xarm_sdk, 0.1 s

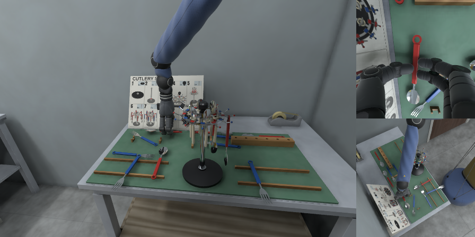R 866 -130 30, 0 0 -100, -100 5 0, 7, tips 0 -15 158, 15 14 159, -15 14 160. Base. Camera 76 -320 504, 88 16 -44, 15 -99 -5
arm.set_servo_cartesian([865.9, -130.0, 29.8, 179.9, -0.2, -92.8])
arm.set_gripper_position(37)
arm.move_thumb(0.0, -15.5, 158.2)
arm.move_index(15.2, 13.7, 159.5)
arm.move_middle(-15.2, 13.6, 160.0)
base.move(0.0, 0.0, 0.0)

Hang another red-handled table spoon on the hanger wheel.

arm.set_servo_cartesian([866.3, -130.1, 48.7, 179.9, -0.2, -92.8])
arm.set_gripper_position(0)
arm.move_thumb(0.0, -11.0, 156.2)
arm.move_index(15.2, 10.7, 158.5)
arm.move_middle(-15.2, 9.6, 158.0)
